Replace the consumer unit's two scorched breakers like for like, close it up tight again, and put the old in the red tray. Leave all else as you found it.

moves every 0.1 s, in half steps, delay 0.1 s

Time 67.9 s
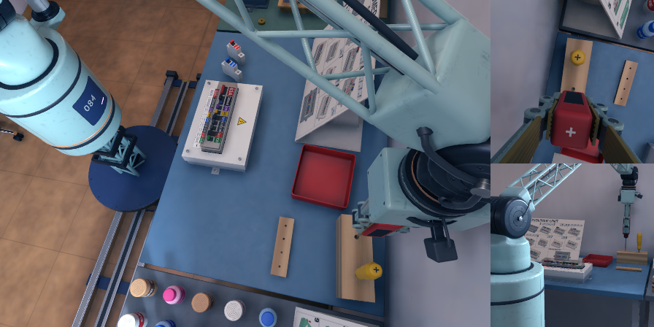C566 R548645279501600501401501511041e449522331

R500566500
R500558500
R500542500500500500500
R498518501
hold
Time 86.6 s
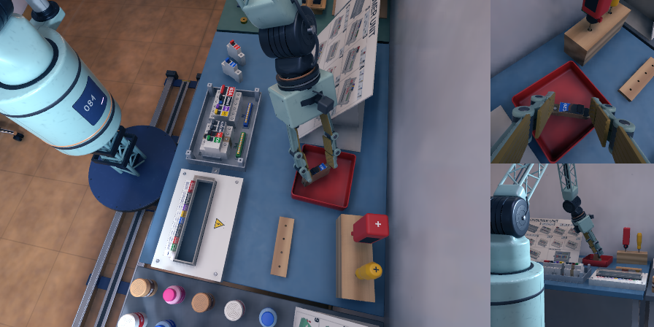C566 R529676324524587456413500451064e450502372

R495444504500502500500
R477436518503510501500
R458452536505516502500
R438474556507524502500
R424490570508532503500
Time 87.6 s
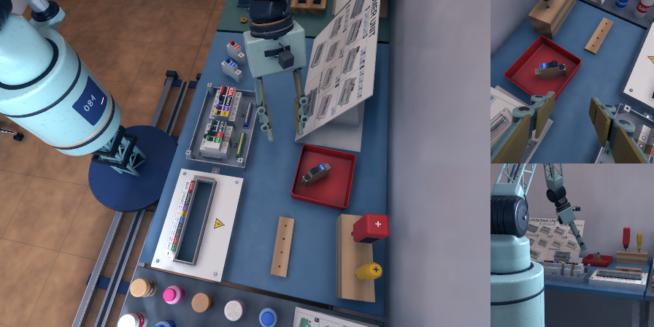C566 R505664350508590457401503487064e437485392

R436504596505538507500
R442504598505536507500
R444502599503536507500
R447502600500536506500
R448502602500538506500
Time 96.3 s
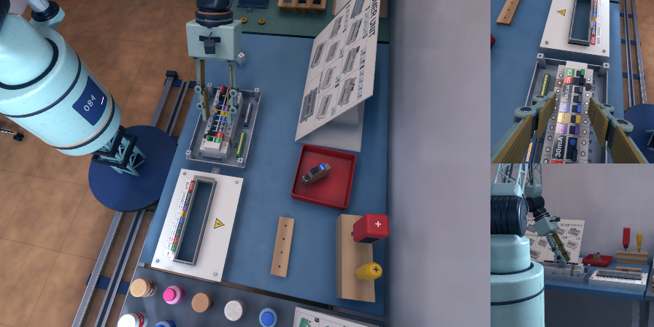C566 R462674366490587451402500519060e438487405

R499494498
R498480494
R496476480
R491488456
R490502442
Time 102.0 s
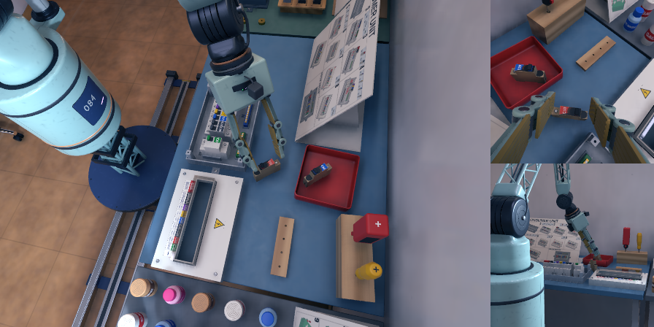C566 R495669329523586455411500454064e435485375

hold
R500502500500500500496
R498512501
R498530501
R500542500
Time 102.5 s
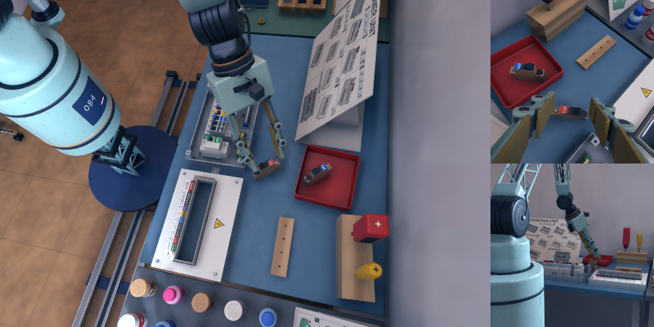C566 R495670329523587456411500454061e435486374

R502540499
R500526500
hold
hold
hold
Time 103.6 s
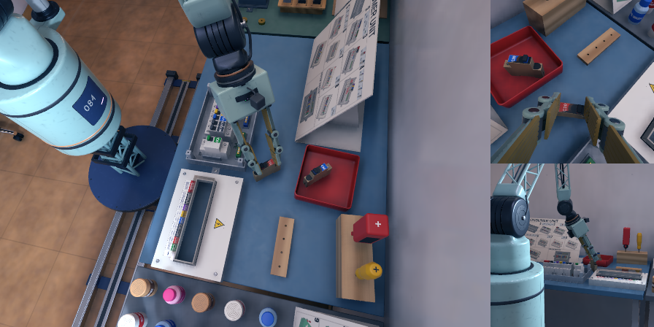C566 R495677328523587455411500454044e441491373

hold
hold
R500494500
R500482500
R498462501
R500444500
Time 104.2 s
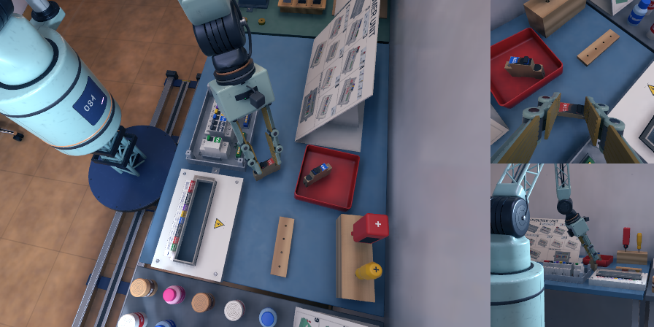C566 R495674328523586455411500454044e438489374

R500424500
R502410499
R507408497
R524422491
R560454477
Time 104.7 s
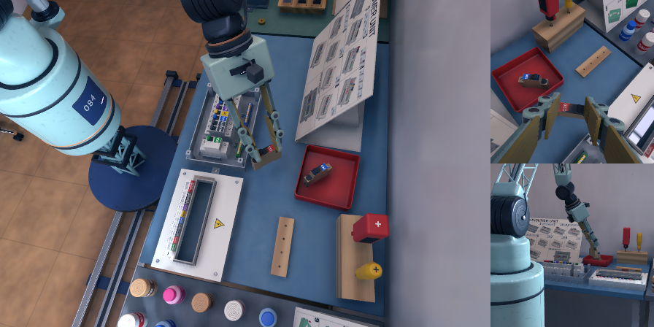C566 R497652328523587456411500454044e423475376

R589482465
R608500458498498501500
R611498459497496497500
R609494460
R602500460498496494500
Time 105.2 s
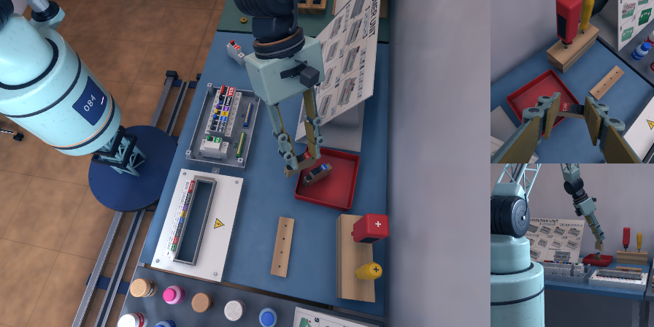C566 R522650318521588456411498454044e433484372

R582514468498496494500
R558526477
R529526486
R509516494
hold
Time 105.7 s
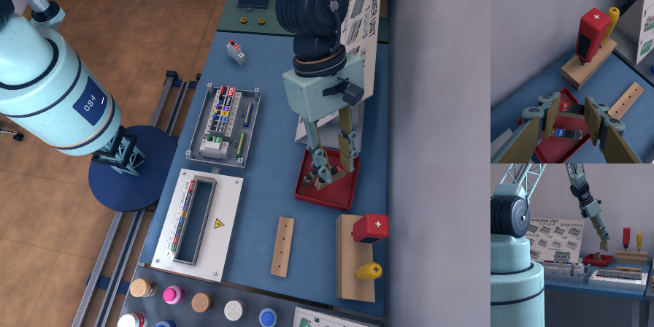C566 R535655313523587456412500452044e441492369

R498502501
hold
hold
R499532503
R500564506
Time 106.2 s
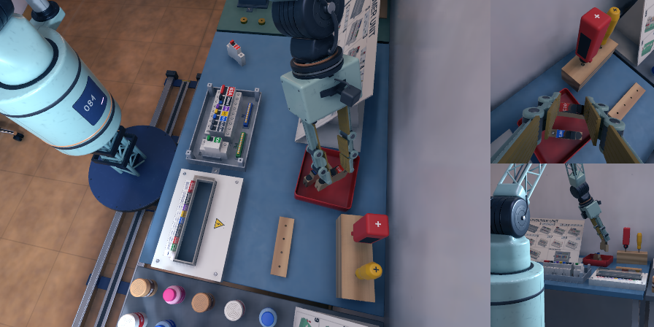C566 R535657314524587456412500452044e442493368

R503586507
R502580510
R503562507499498498500
R501544504
R499518503
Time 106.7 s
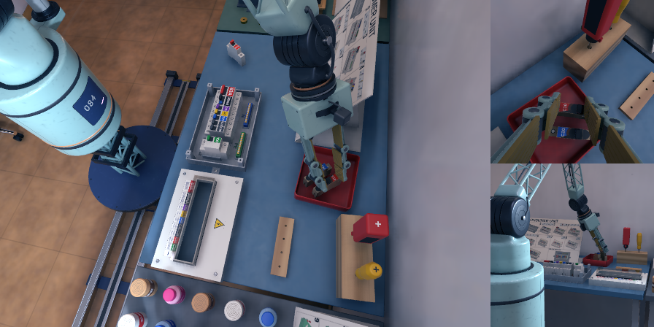C566 R536675315524586456412499452044e450504368

hold
R500500500
hold
R500502500500500500520
hold
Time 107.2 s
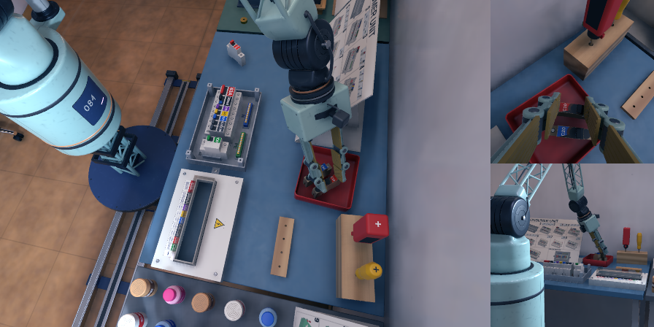C566 R536676315524587456412500452044e451505367

hold
hold
hold
hold
R500494500
R500468500
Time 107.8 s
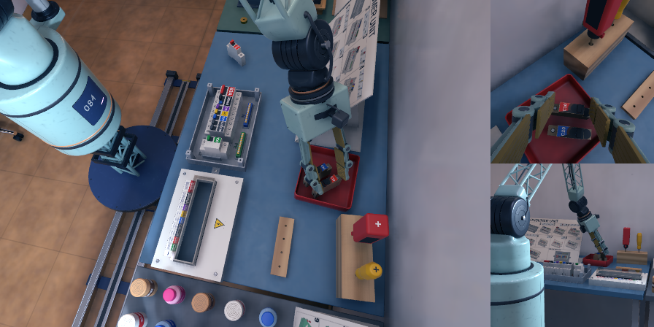C566 R536677315524586456412500452064e451505367

R497442503500502500500
R478436520503508501500
R457452538507516502500
R436476562507522502500
R424492575508528503500
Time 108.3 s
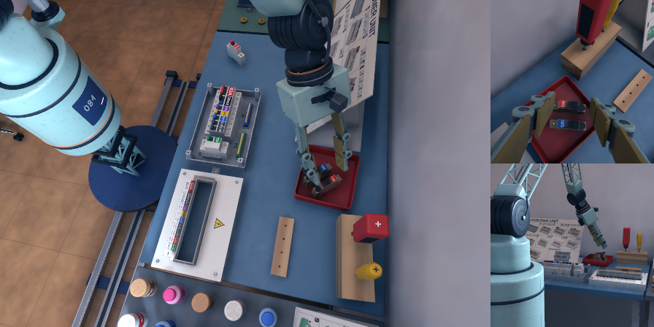C566 R530664320522587457409502458064e443494373

R421502583508532503500
R420504587508532505500
R423502590508532505500
R429502594509534505500
R434504595507534506500
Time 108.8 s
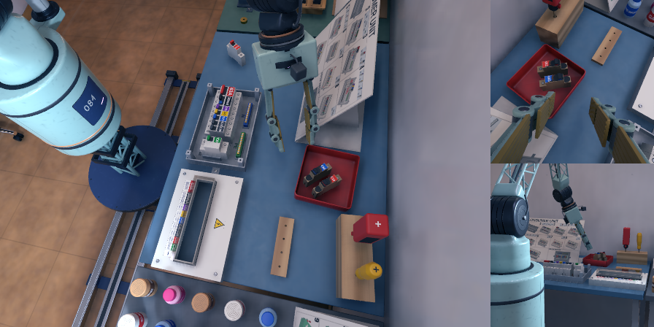C566 R510664342511590458401504483064e439487386

R437504598507534508500
R441502601505534507500
R444502604505534507500
R449504606505534507500
R453502606503534507500
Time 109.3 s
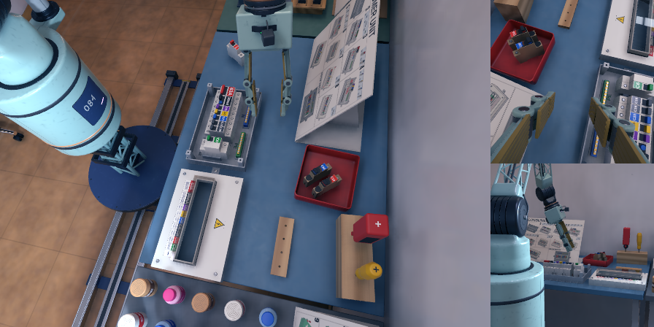C566 R497664366499591459401503510064e437485399

R458502607503534507500
R459504610503534507500
R461504608503534507500
R462504611500534506500
R463502609498532507500
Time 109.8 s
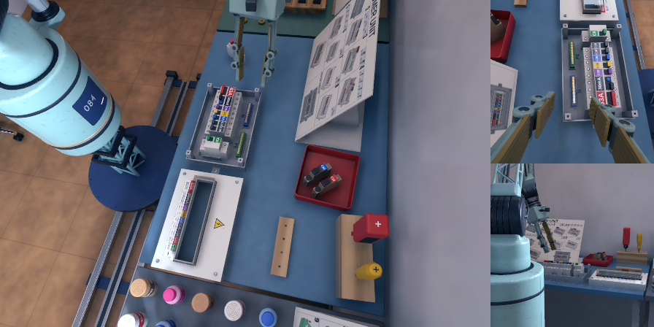C566 R485664396483591462409500541064e437487419

R462502611498532507500
R461502610498532507500
R461502610498534505500
R463502609496534506500
R465504604496530506500
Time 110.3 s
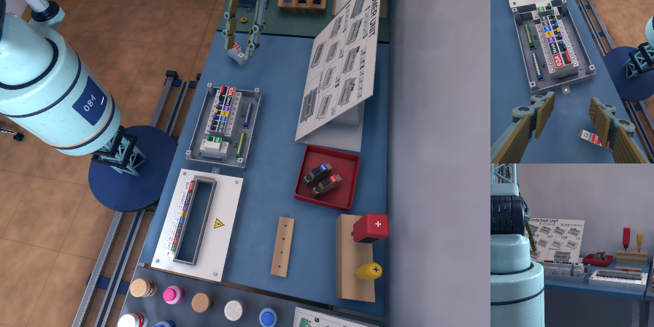C566 R476664421472589464421500562064e437491433

R474516581498524507500
R481526555500518506500
R491526527
R496518512
R498510501
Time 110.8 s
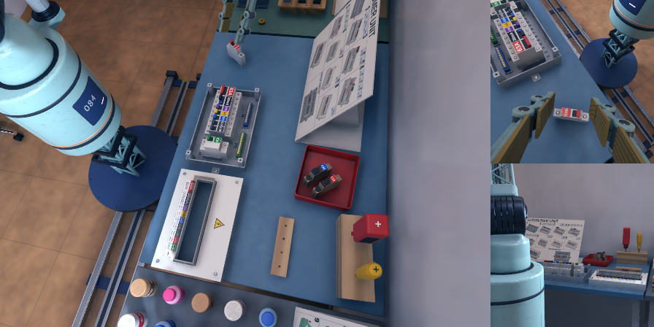C566 R471667439463586466434501575064e440497444

hold
R500500500
hold
hold
hold
R500520500500502500496
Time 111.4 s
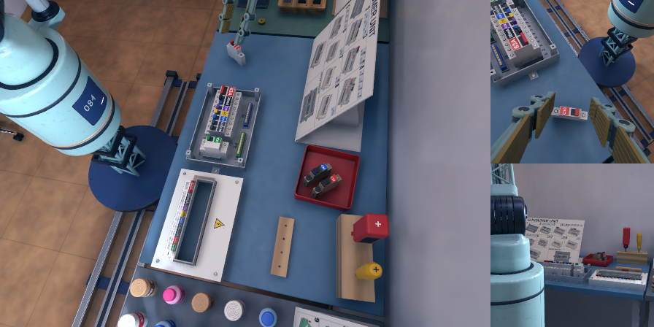C566 R470669440462587467434500575064e440498443

R501538502
R501546502
R500536500499500498500
R500520500
hold
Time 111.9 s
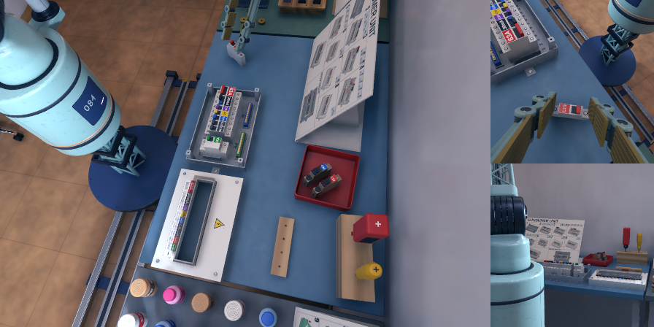C566 R470677440461586467435500576060e445504445

hold
hold
hold
hold
R500500500500500500475
hold
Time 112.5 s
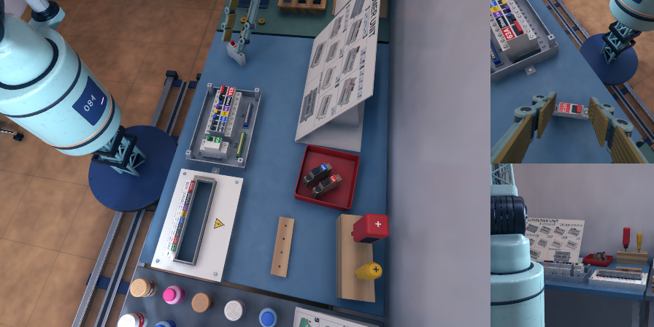C566 R470677440462587467435500576060e445503445

hold
hold
hold
hold
R500488500
R500464500
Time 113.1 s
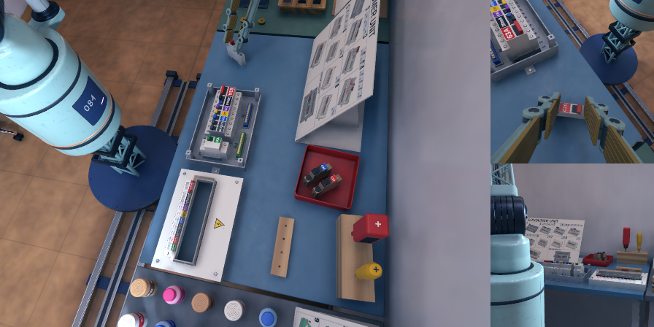C566 R470677440462587467435500576044e444503445

R500434500
R500408500
R499402487501498502500
R496408467499494503500
R491432439499488503500
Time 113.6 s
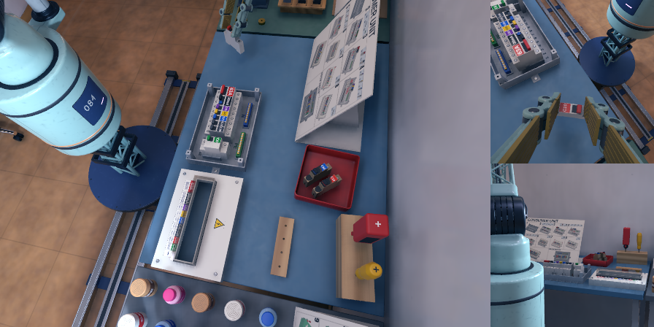C566 R470658438464588468434500575044e433488439

R488462414501482502500
R485486396500478500500
R486496392498476501500
R486498392497476499500
R487500391497476499500
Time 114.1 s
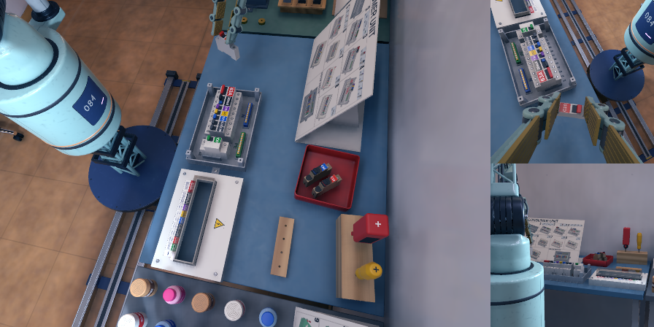C566 R467650417469588465423499564044e427480428

R486498392497476499500
R488498391497476499500
R488498393495476498500
R488500391495474498500
R486500394496474500500
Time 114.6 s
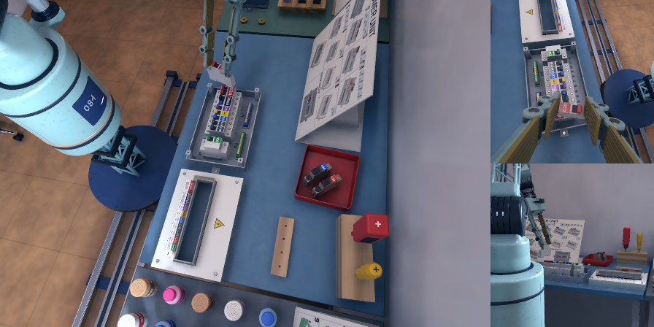C566 R463650387479589459411499545044e422473411

R486498392496476500500
R488500393494476500500
R487500396494476500500
R491504411494478500500
R492514435494484500500
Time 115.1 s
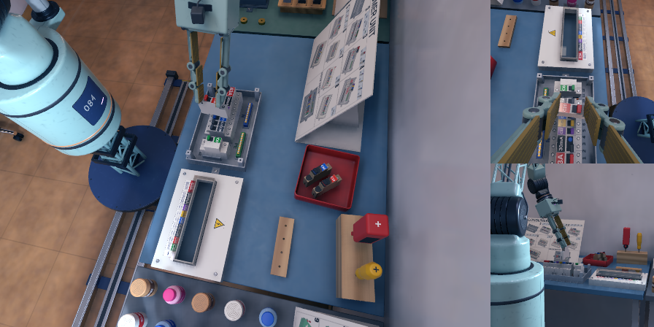C566 R460650362487588454404499527044e419470399

R496520463
R500518483496496500500
R500510496
hold
hold
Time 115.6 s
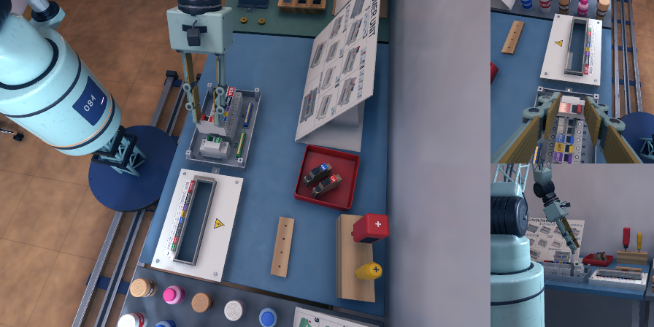C566 R459654352490587451402500519044e422472395

hold
R501510502
R501520502
R500526500
R500526500
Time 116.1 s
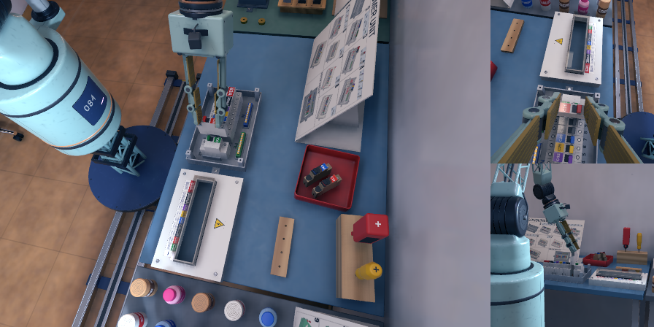C566 R459657352490587451402500519044e423473395

R500534500
R500546500
R500554500
R500554500
R500544500
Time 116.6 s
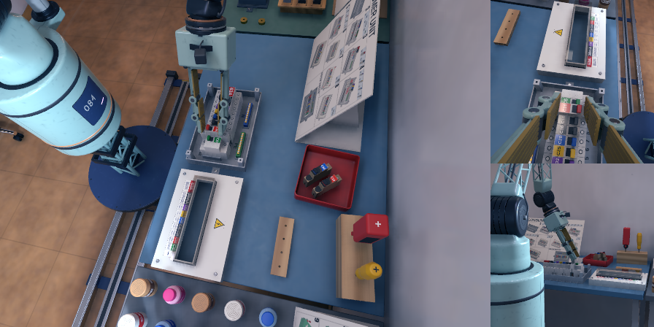C566 R459668352490587451402499519044e432481394

R498532501
R498522501
R501520502
R500514500
hold
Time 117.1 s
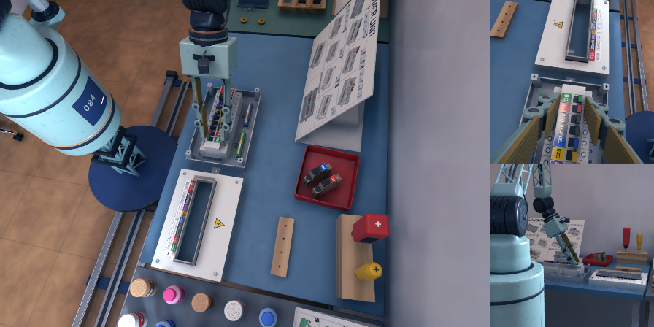C566 R459674352490586451402500519044e439486394

hold
R500506500
R500502500
R500498500
R500496500
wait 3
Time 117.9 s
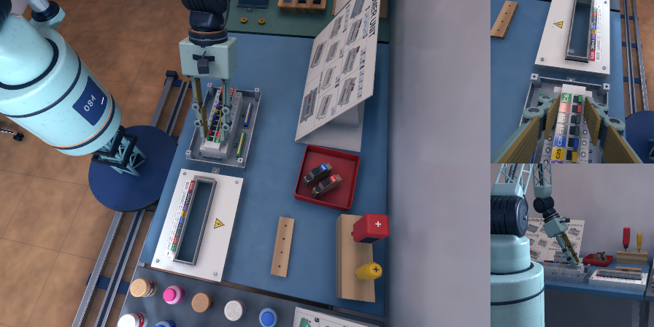C566 R459674352491587451402500519044e438486394

R500496500500500500532
hold
hold
hold
hold
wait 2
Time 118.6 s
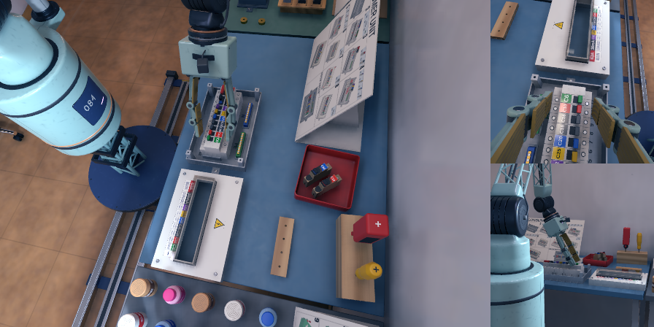C566 R459674352491587451402500519076e438486394

hold
R499488498
R498464494502500499500
R494452474506500500500
R488464442514500497500
R484486416520500496500
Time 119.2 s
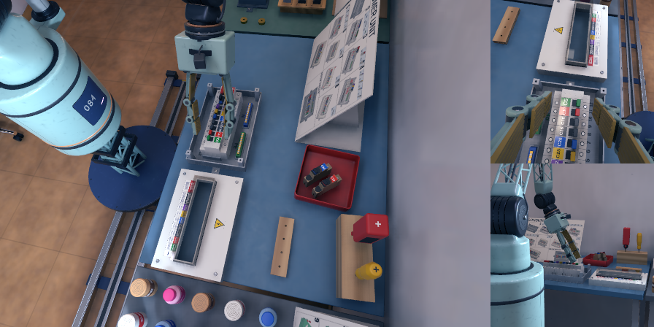C566 R459668350491587452402500519076e432481392

R481496408524500495500
R482498410522500496500
R483498412520500496500
R484500416520500496500
R486500420519500495500
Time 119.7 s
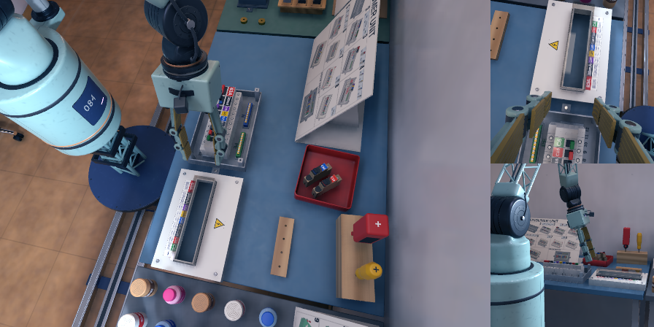C566 R454666326494596472402499519076e418474361

R486502426517500495500
R488504430516500496500
R489508433514500497500
R486510432514500497500
R486514432516500496500
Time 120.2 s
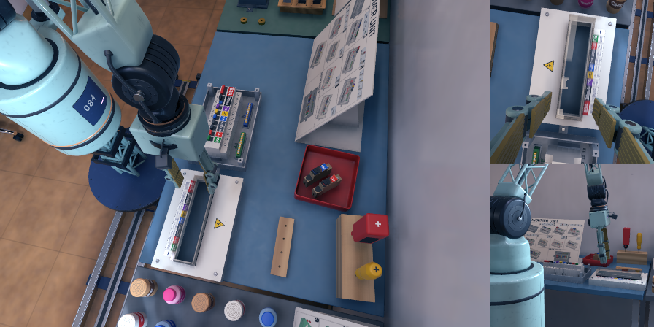C566 R450667307497599488402500519076e411476341

R487516434516500496500
R489520440513500495500
R491520454509500496500
R496518474506500498500
R497512493
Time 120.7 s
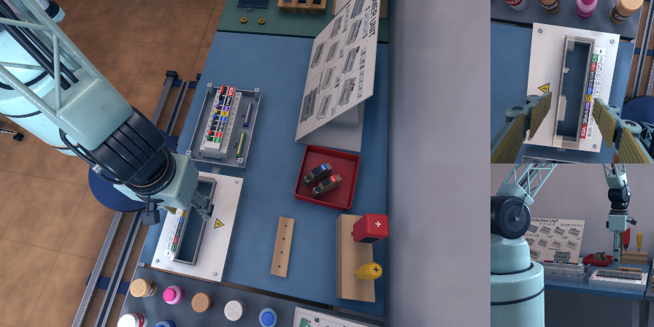C566 R447671293500600500402500519076e407481327

hold
hold
R500500500
hold
R500510500
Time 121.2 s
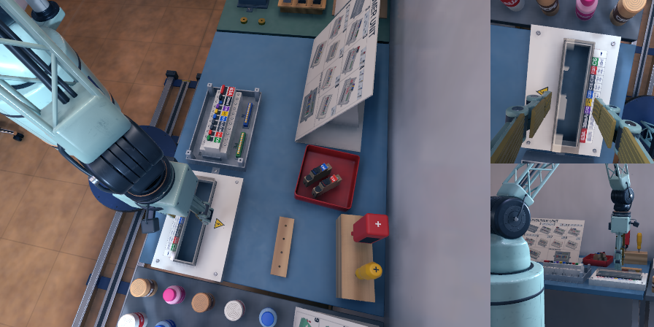C566 R447673292500600500402500519076e408482325

R500530500
R502548499
R502550499
R500536500
R500518500
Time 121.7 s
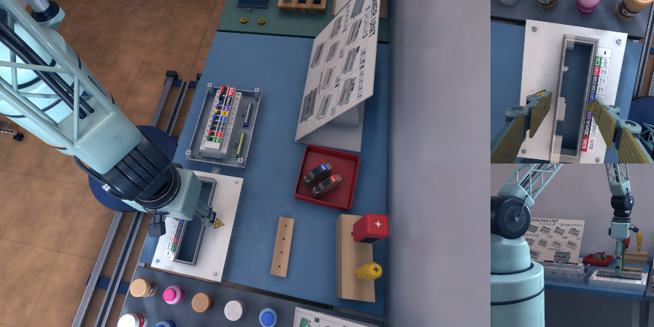C566 R447681292500600501402499519076e412488322

hold
hold
hold
R500500500500498500473
hold
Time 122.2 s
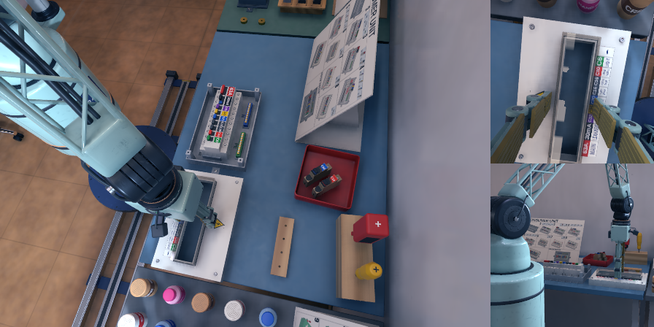C566 R447683292500600500402500519076e413490321

hold
hold
hold
hold
R500496500
R500482500
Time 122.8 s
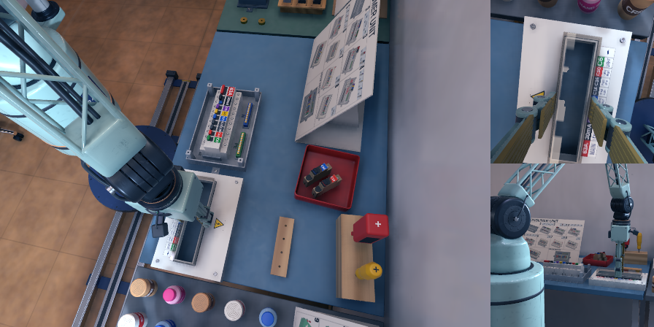C566 R447683292500600500402500519057e413489321

R500462500
R500440500
R500424500
R500414500
R502416499
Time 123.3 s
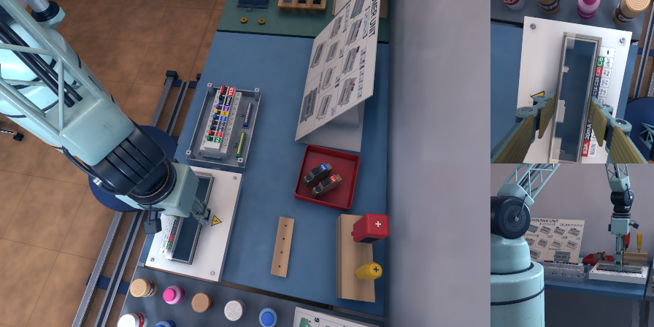C566 R447670292500600500402500519057e405479328

R502434499
R502456499
R500476500
R500486500
hold
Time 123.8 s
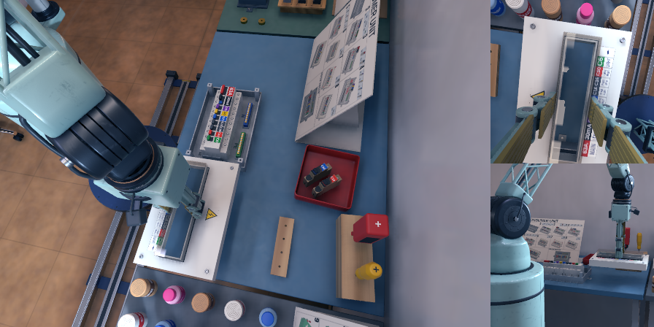C566 R447657292500600500402500519057e399473333

hold
hold
R506498532
R513498566
R518498596
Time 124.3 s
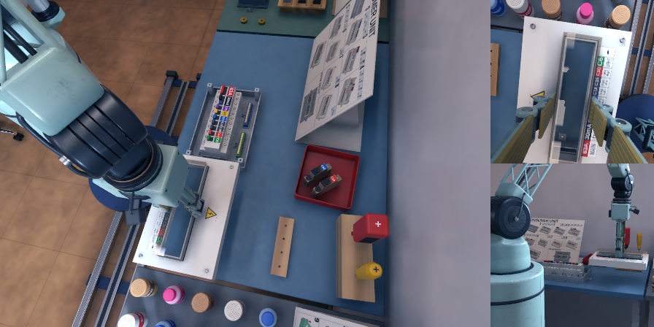C566 R448657294500600501402500519057e400473334

R520498610500500500500
R522498616
R524496615
R522498616504500500500
R522498616
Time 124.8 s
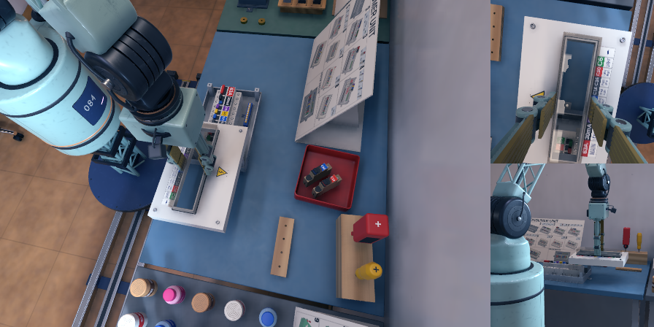C566 R453657322500600498402500519057e405468351

R521498614
R522498616
R522498616
R522502612
R517516594
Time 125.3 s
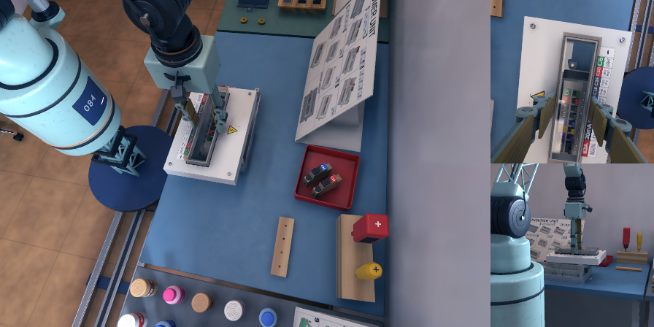C566 R459657352500600498402500519057e410466369

R513536572506502500500
R506554538
R503560512
R501546497
R501524497
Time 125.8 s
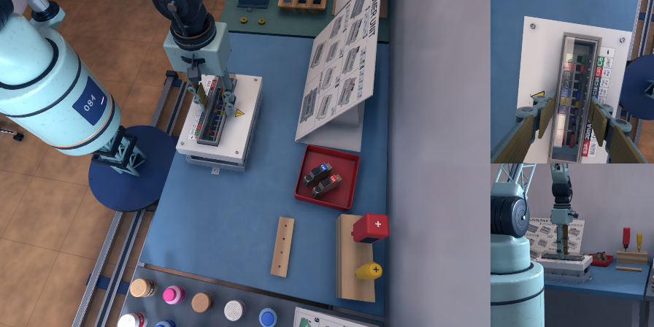C566 R462669367499600500402499520057e422474376

hold
hold
hold
hold
R500506500500498500500
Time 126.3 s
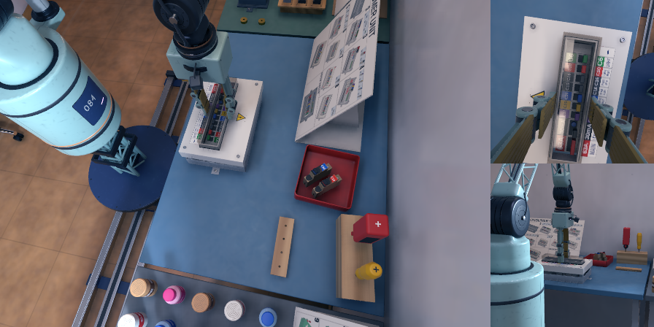C566 R462670367500600500402500520057e423475375

R500512500500496500500
R500512500
R497508499
R499504498
R500502500
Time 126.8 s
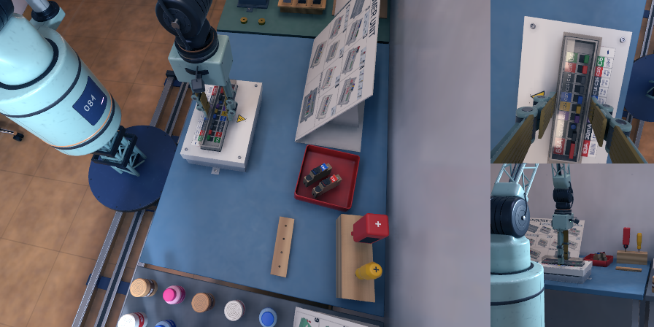C566 R462673367500600500402500519057e425477375

hold
R500496500
R500498500
R500500500
hold
